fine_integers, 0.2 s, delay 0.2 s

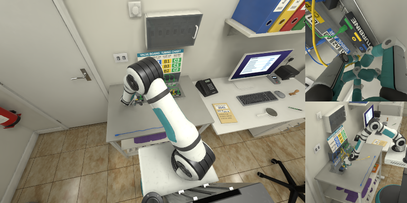R 654 235 951, 66 -6 -75, 5 100 -4, 14, tips 0 -3 144, 26 -8 108, 16 21 108, -5 15 146, 20 7 93. Base. Camera 14 174 1731, 58 -12 -81, -20 -98 0
65420,23508,95123,425,24192,-663,1433,0,-335,14377,2589,-847,10840,1602,2145,10780,-476,1462,14616,2045,693,9261,0,0,0

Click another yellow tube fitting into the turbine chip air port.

69020,21490,92620,-550,23389,-2010,0,0,983,13355,2600,-821,10854,1611,2151,10775,99,-163,13630,1991,650,9372,2,6,-2
